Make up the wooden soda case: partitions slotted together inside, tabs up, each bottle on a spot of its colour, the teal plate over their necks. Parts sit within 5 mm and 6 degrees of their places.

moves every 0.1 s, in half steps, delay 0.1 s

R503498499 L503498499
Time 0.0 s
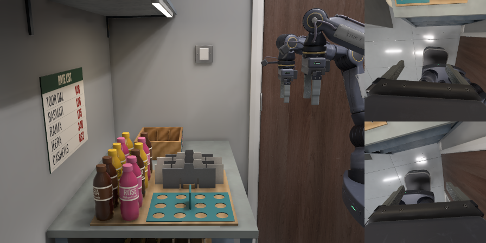C513 R604566611500600500515500599110e677525631 L595550513500600500515500599110e660524484

R503500499 L503500499
hold
R502500501e502488501 Le504488495
Re504478502 Le507478495
Re505472503 Le510472494
Re505470503 Le510470494
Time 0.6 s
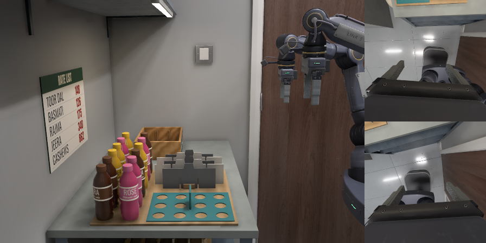C513 R604566611500600500515500599110e678522631 L595550513500600500515500599110e661521483

Re505466503 Le510466494
Re505460504 L502500501e511460492
Re503458504 Le511458492
Re501456503 Le510456494
Re502456501 Le510456494
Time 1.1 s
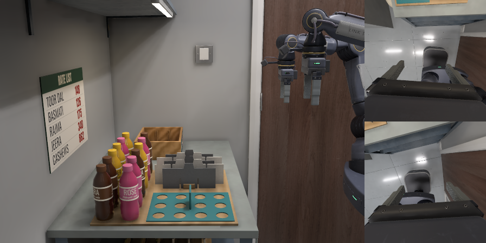C513 R604566611500600500515500599110e679512632 L595550513500600500515500599110e664511481

Re499456502 Le509456495
Re499458502 Le507456495
Re497456501 Le506456496
Re497458501 Le504458497
Re495462502 Le504462497
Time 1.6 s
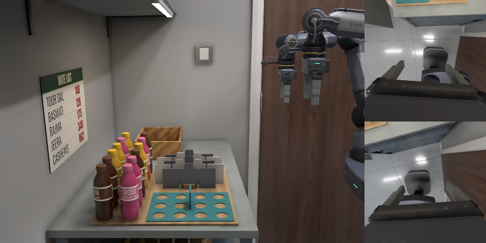C513 R604566611500600500515500599110e679501632 L595551513500600500515500599110e666500480

Re495466502 Le503464499
Re496470500 Le503470499
Re496476500 Le500476500
Re497482501 L503496499e500482500
R502496501 Le500488500
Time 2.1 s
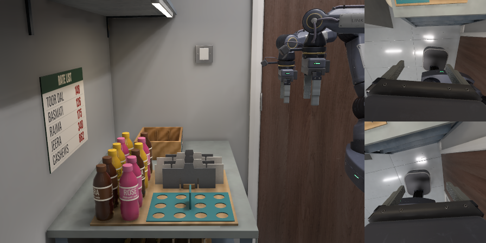C513 R604567611500600500515500599110e677494633 L595551513500600500515500599110e666492480

hold
R503498499
hold
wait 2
B501501500
B507504501
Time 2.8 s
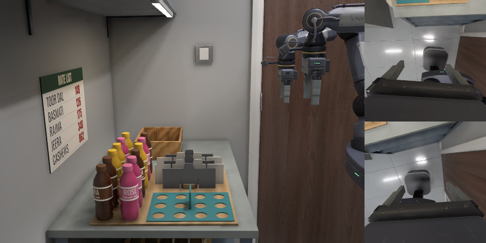C513 R604566611500600500515500599110e677493633 L595550513500600500515500599110e666492480

B516510503
B526516506
B534522508
B542527509
B548531510
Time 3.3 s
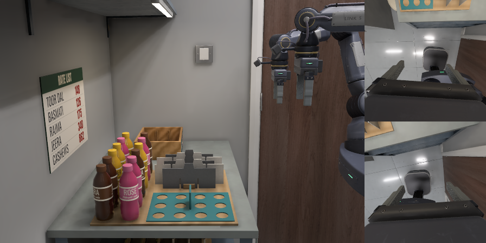C513 R590566604500600500514500599110e661493626 L584550506500600500514500599110e653492473

B554535511
B557537512
B559538513
B561539513
B558537512
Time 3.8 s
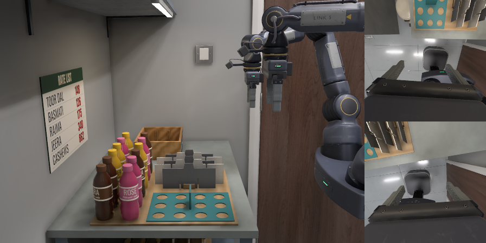C513 R557566585500600500509500600110e626493609 L555550487500600500509500600110e625492456

B556536512
B552533511
B545529510
B539525508
B531519507
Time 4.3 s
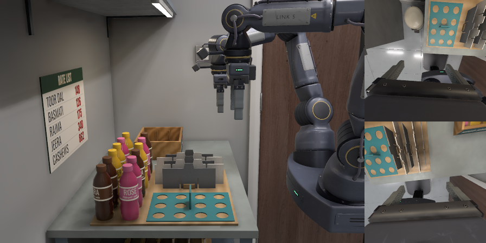C513 R528566566500600500505500600110e597493594 L529550468500600500505500600110e601492441

B522513504
B512507502
hold
hold
hold
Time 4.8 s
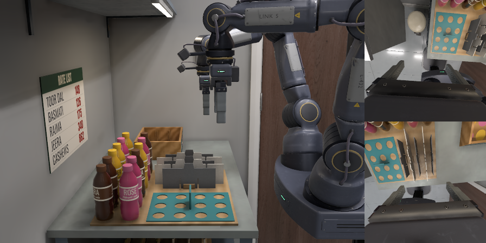C513 R519566561500600500504500600110e590493591 L521550463500600500504500600110e596492438

hold
hold
hold
hold
hold
R501498498 B500499500
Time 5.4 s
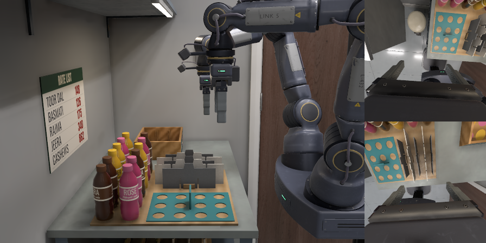C513 R519566561500600500505500600110e590493591 L521550463500600500504500600110e595492438

R503498495 B500498500
R502500492 B500496500
R503500490 B500494500
R501500485 B500492500
R502498483 B500491500
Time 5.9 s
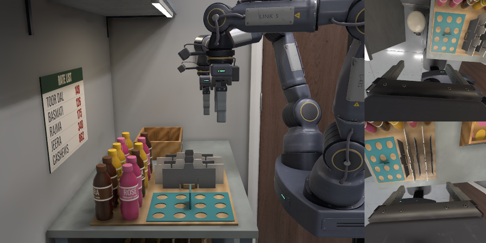C513 R519566561500600500505500600110e589493592 L521550465500600500504500600110e596492440

R502498479 B500490500
R503498477 B500489500
R501500476 B500487500
R500500473 B500485500
R501498471 B500485500
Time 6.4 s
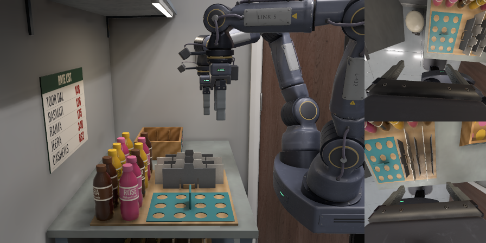C513 R519566561500600500505500600110e587493597 L522550471500600500504500600110e596492446

R501498467 B500484500
R501498467 B500484500
R501500467 B500483500
R501500467 B500482500
R502498465 B500482500
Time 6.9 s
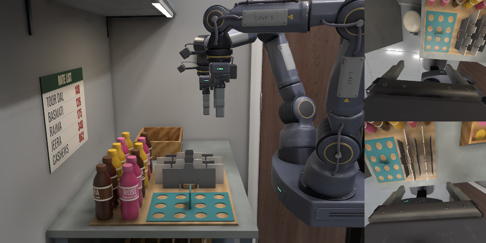C513 R519566561500600500504500600110e583493603 L522550479500600500504500600110e596492455

R502498465 B499482500
R502498465 B499483500
R501498467 B500483500
R500500469 B501484500
R500500469 B500484500
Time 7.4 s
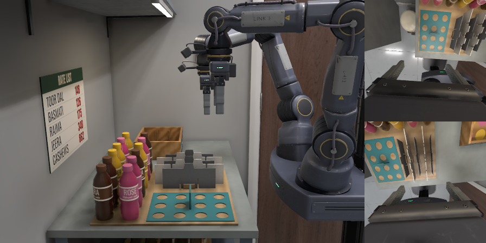C513 R519566561500600500505500600110e580494608 L523550488500600500504500600110e597492463

R501498471 B500485500
R502498472 B500486500
R503500477 B500487500
R501500476 B500488500
R501498480 B500489500
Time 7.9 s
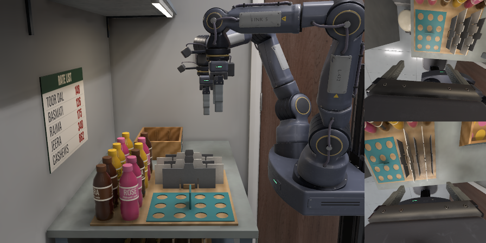C513 R519566561500600500505500600110e577494612 L523550495500600500504500600110e597492470

R502498483 B500491500
R502498487 B500493500
R503498490 B500495500
R502500492 B500496500
hold
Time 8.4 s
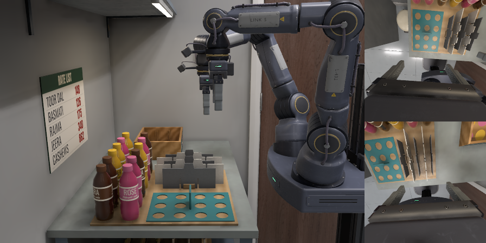C513 R519566561500600500505500600110e576495613 L523550499500600500504500600110e597492474

hold
hold
R493518501499500502460 L520498481
R483540503500500504460 L541498462
R470566503501500507460 L563498440
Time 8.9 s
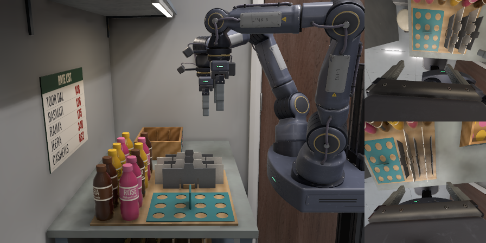C513 R517570561499600500505500600110e574495613 L526550495500600500504500600110e601492472

R461582503501498512500 L577500424
R454596504500498513460 L584498414
R454598504499498515460 L587498414
R458590504500498513460 L586498415
R466576506499498511460 L583498418
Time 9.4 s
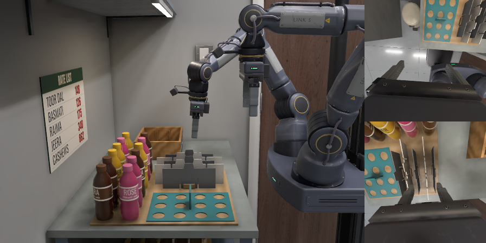C513 R506593562489599501503500600044e565500609 L546550474500600500505500600110e625496468

R478562505 L582498420
R490544502 L573498429
R500520500 L555498447
R502506501 L537498465
L522498482
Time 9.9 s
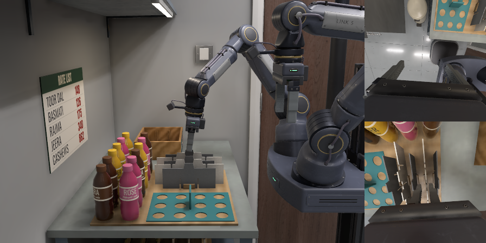C513 R503603562486599500502500600019e560503607 L562550458500600500505500600110e639502468

R501498503 L509498495
hold
hold
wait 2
R504498502
R505498503 L503498504
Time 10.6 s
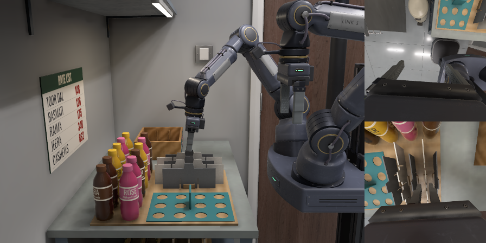C513 R503603562486599500502500600019e560503607 L563550457500600500504500600110e640502468

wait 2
R501498503 L504498502
hold
R502506501
R500524500
R500538500
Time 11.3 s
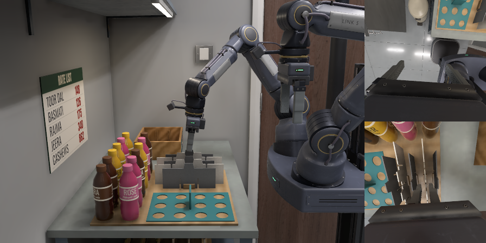C513 R503605562486599500502500600019e559504606 L563550457500600500504500600110e640502468

R499544502
R502544501
R504538502
R504526502
hold
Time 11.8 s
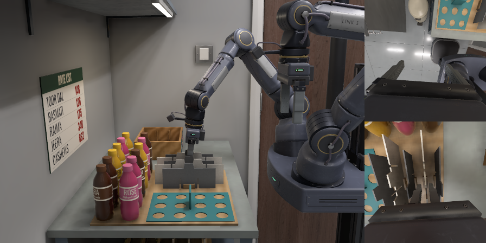C513 R503615562486599500502500600019e555507604 L563550457500600500504500600110e640502468

R502502501
hold
R502498501500500500481
hold
hold
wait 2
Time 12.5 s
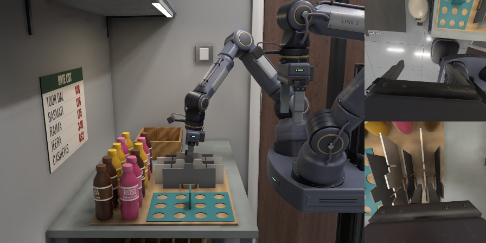C513 R503615562486599500502500600003e554507604 L563550457500600500504500600110e640502468

hold
hold
hold
R502478501
R502456501
R501436503
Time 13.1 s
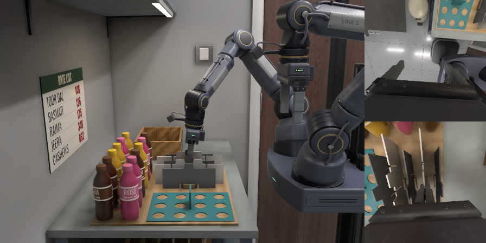C513 R502611562486599500502500600002e556506605 L563550457500600500504500600110e640502468

R501430507
R499412515500502500500
R498400528
R496410545500508500500
R492434561500516500500
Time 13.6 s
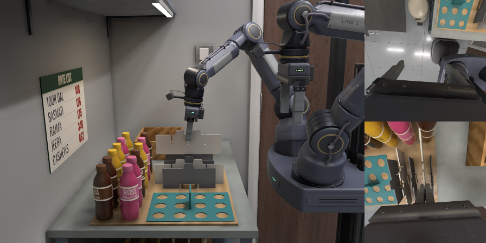C513 R502590568486599500505500600002e566499611 L563550457500600500504500600110e640502468

R488462570502526501500
R486482573502534501500
R484496573502538501500e507500521
R482498573499540502500
R480498573499540502500
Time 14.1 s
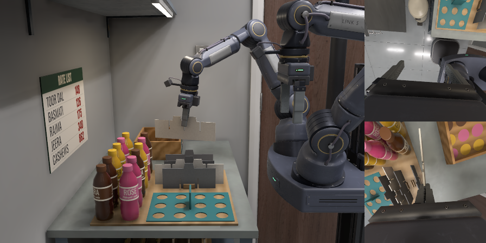C513 R498585586487599505534500594002e570498617 L563550457500600500504500600110e640502468

R479498570501540503500
R477498569502540501500
R475498568502540501500
R475498568502542501500
R474498567502542501500
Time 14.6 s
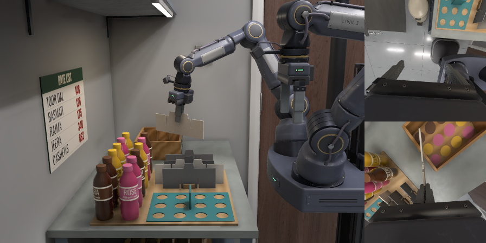C513 R491585603489599510565500576002e569499619 L563550457500600500504500600110e640502468

R472498566501540503500
R470498565499540502500
R468498565500540500500
R466498566502542501500
R465498563502540501500
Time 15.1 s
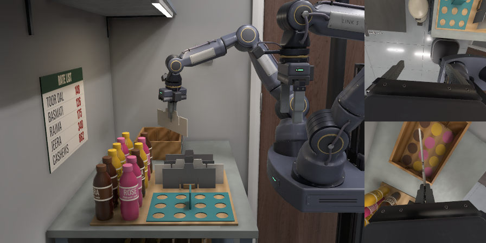C513 R483585620493599514588500548002e562504619 L563550458500600500504500600110e640502468

R466498561502540501500
R462498559502540501500
R459498560502540501500
R456498563501540503500
R453500564501538503500
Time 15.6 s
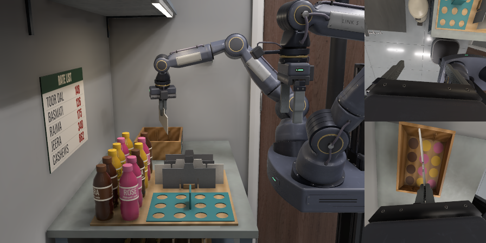C513 R473584636498599517599500513002e551513620 L563550457500600500504500600110e640502468

R452506561502530501500
R454514558502522501500
R467524540
R482530522
R494526508500500500500
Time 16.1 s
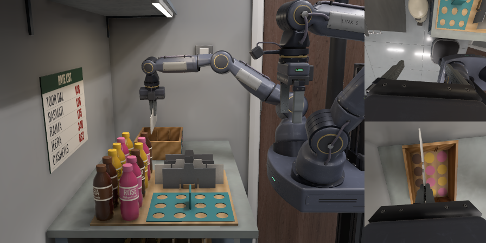C513 R463589648501598518600500497002e540528622 L563550458500600500504500600110e640502468

R498518504
hold
R503502499
hold
hold
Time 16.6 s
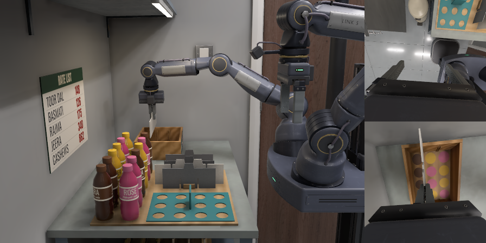C513 R463592648501598518600500497002e539529622 L563550458500600500504500600110e640502468

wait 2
R503504499
R503512499
R503516499
R503518499
R502514496
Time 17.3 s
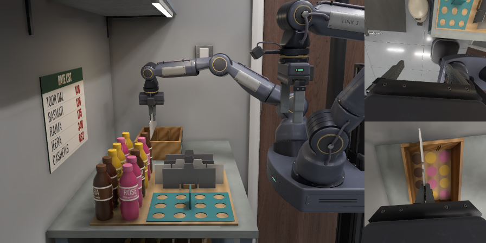C513 R463594648501598518600500497002e539530622 L563550458500600500504500600110e640502468

R502510496499500502500
R502504496497500501500
R503504499496500500500
R502508501496500500500
R503512504495500502500
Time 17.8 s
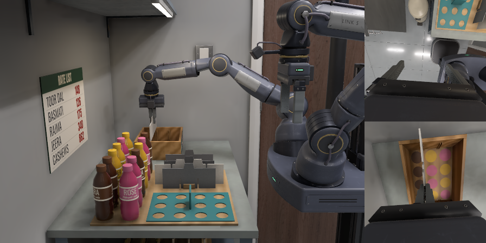C513 R462597647501599516600500497002e539530623 L563550458500600500504500600110e640502468

R503514504496500500500
R503516504
R502516501
R502520501
R503532499
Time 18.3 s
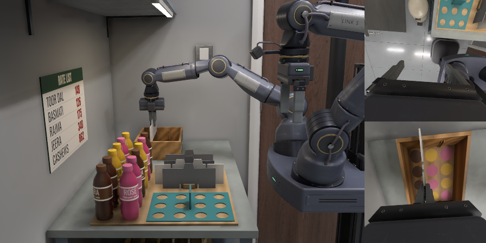C513 R462601648501599513600500497002e538532624 L563550458500600500504500600110e640502468

R502544501
R502550501
R502546501
R503536499
R503526499
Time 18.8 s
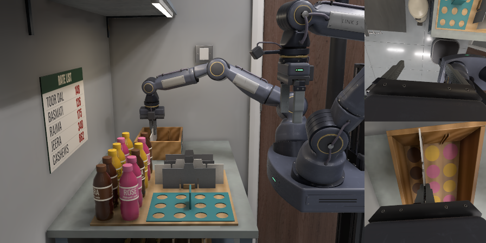C513 R462613648501599513600500497002e536535625 L563550458500600500504500600110e640502468

R502512501
hold
hold
hold
R502498501500500500517
hold
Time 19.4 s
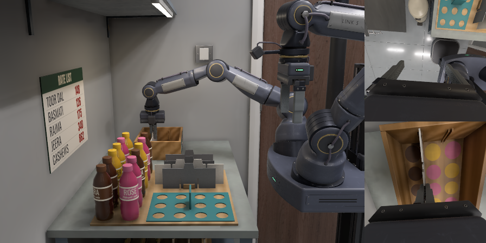C513 R463615648501599513600500497002e536536625 L563550458500600500504500600110e640502468

hold
hold
hold
hold
R503484499
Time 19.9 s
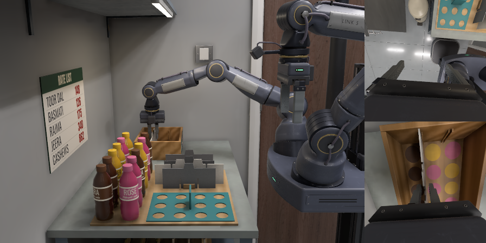C513 R463615648501599513600500497019e536536625 L563550458500600500504500600110e640502468

R503460499
R503436495
R506424487
R513430469500496500500
R526452443500490500500
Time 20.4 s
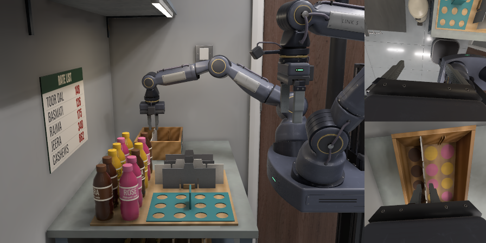C513 R463601645500599513600500498019e539529623 L563550458500600500504500600110e640502468

R533476425500480500500e534442481
R535488415500470500500e537444483
R535496415500462500500
R535498415500458500500
R533498418500458500500
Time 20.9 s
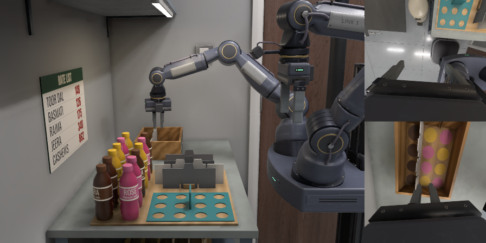C513 R472598624497599513597500524019e548515618 L563550457500600500504500600110e640502468

R534496417500458500500
R533496420500458500500
R533498418498458499500
R533498423498460499500
R533498420500460500500
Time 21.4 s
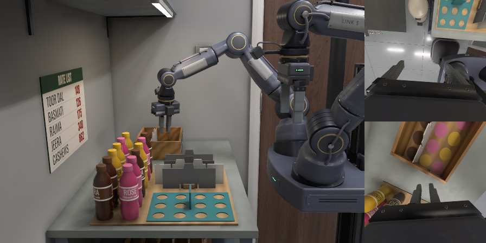C513 R479597603492599511581500558019e554508614 L563550457500600500504500600110e640502468

R533498420500458500500
R533498420500458500500
R534496421500458500500
R533496418500458500500
R533498420500460500500
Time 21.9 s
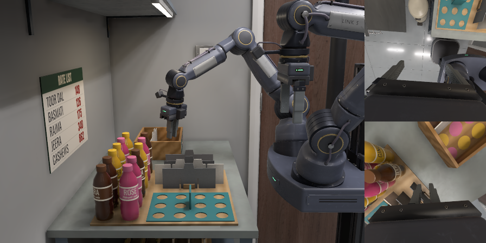C513 R487597582488599508554500584019e558505609 L563550457500600500504500600110e640502468

R533498420498460499500
R535498419498458499500
R535498419500458500500
R535498415500458500500e496502480
R537496411500460500500e494506477
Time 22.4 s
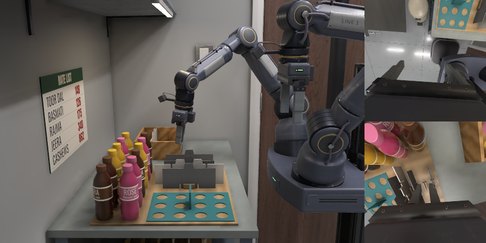C513 R495597561486599503521500598019e558504604 L563550457500600500504500600110e640502468

R537502416500466500500
R533512423500478500500
R525522445498488499500
R517532466
R509528487
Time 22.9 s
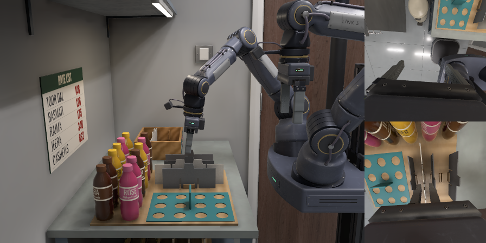C513 R502601544487599500502500600019e555506596 L563550457500600500504500600110e640502468

hold
hold
R501498503
hold
R501508503
R500522504
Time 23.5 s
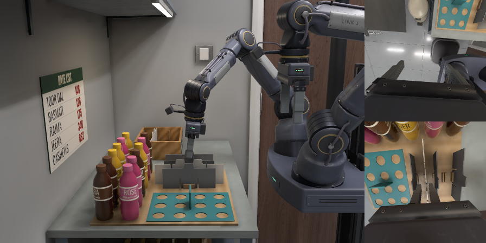C513 R502604543487599500502500600019e555507595 L563550457500600500504500600110e640502468

R500536504
R501544503
R502544501
R502536501499500502500
R504524502
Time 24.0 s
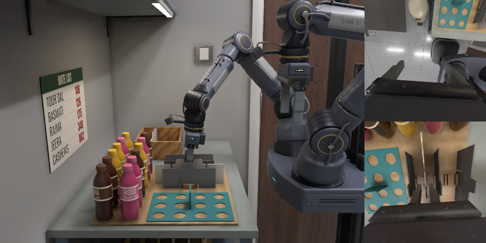C513 R502614543487599500503500600019e551511593 L563550457500600500504500600110e640502468

hold
R502502501
hold
R501498503500500500481
hold
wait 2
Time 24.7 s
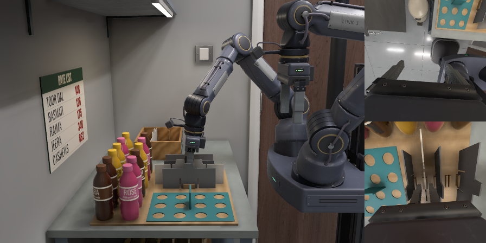C513 R502615544486599500502500600019e551511592 L563550457500600500504500600110e640502468

hold
hold
hold
hold
R504478502
R504456502
